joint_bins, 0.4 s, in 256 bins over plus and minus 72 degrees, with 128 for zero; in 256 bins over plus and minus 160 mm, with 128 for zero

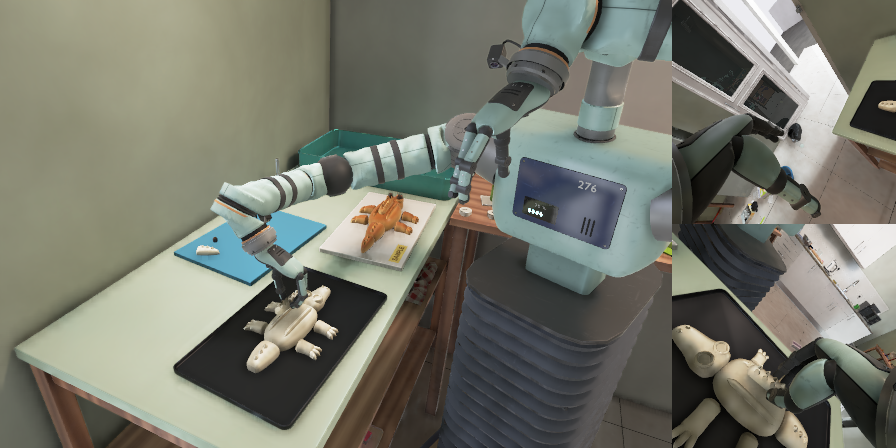R joints 60 54 -35 68 148 -123 -44, 523 -288 940, 0 0 -100, -34 94 0, 11, tips 13 25 104, 18 49 105, 3 50 105. L joints 142 51 -91 95 131 -98 104, 466 25 1266, 0 0 -100, -100 0 0, 81, tips 13 10 103, 18 -89 104, 3 -90 105. Torso joints 241. Base. Camera 936 278 1474, -60 -65 -47, -74 67 2

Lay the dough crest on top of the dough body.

125 125 129 127 123 131 124 0 128 128 128 128 128 128 128 128 128 128 128 128 128 128 128 128 255 128 128 128 128 128 128 128 128 128 128 128 128 128
